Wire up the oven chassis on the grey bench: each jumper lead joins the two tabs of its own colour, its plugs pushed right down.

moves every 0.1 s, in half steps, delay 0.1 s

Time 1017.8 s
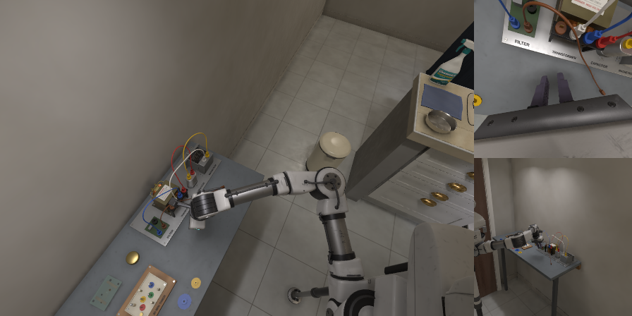C556 R477718329481596518495480598018e577653332

R564498583503470444500e462488490
R565502591505468443500e462494490
R564508596506468445500e463500492
R562516595504472447500e464508494
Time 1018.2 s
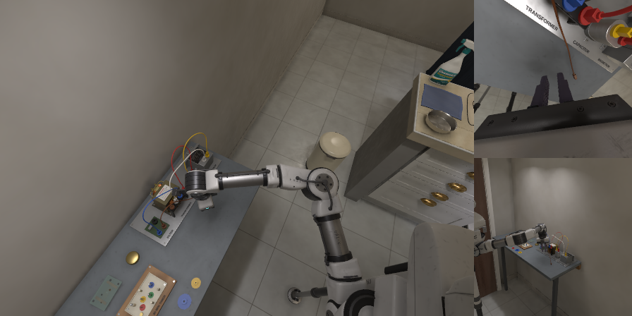C556 R490717346516597519465487593018e570651331

R555526587505476454500e466512495
R538536565504484471500e480510497
R523538541503492486500e489508500
R511524517
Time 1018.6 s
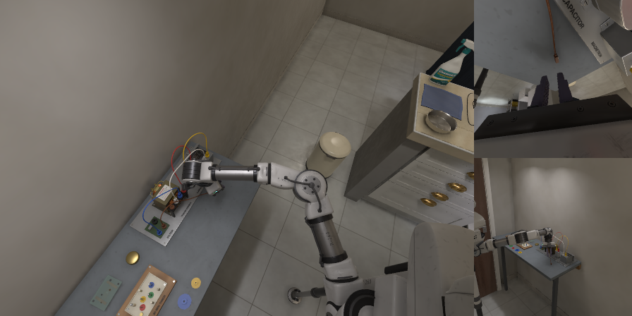C556 R501722362541587526448499585018e564653330

R502508506
hold
hold
R501508508497500503500
R499518515495502508500
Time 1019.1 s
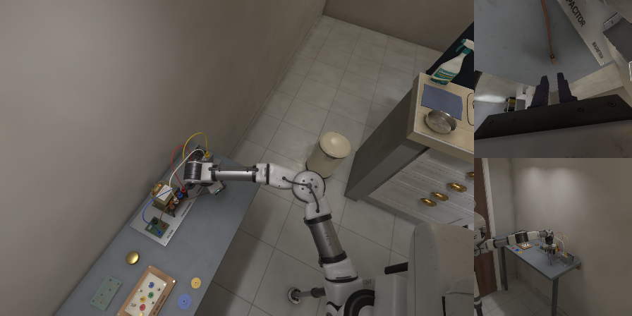C556 R503725365543586527447500585018e563654330

R499528522490506514500
R497536522490508519500
R500536519493506515500
R500530511496504508500
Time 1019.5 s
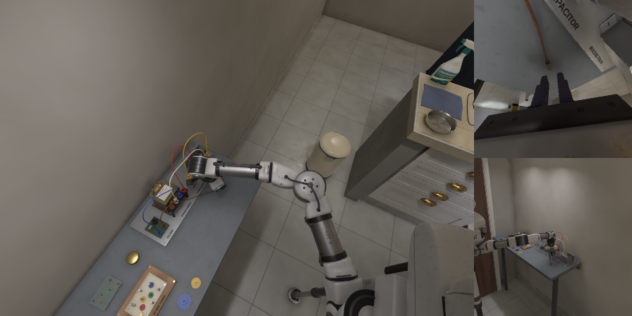C556 R503730368536591521450500587018e566658332

R498522505
R498520501
R502512495
R505506490
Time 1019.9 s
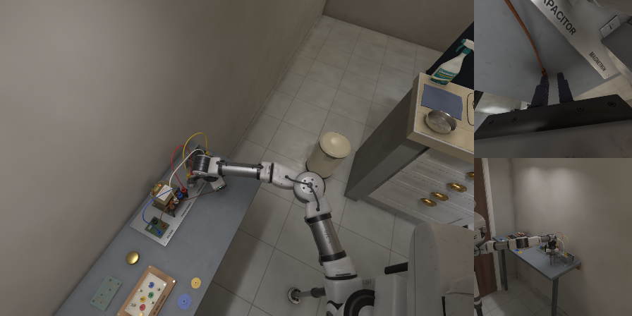C556 R502735370533593518452500587018e567662333

R507506489
R508506487498500501500e511492500
R509508488
R505512490
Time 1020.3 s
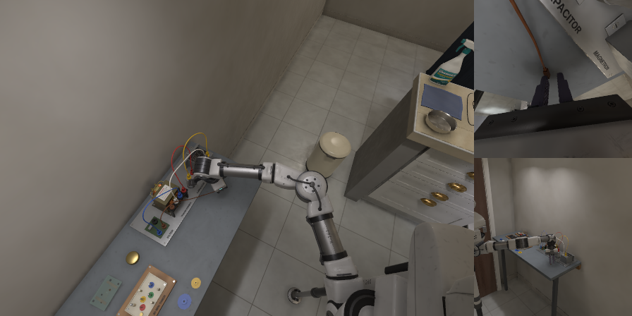C556 R503735368532593519451499587017e569661333

R498518488
R493520488500500500482
R493516492
hold
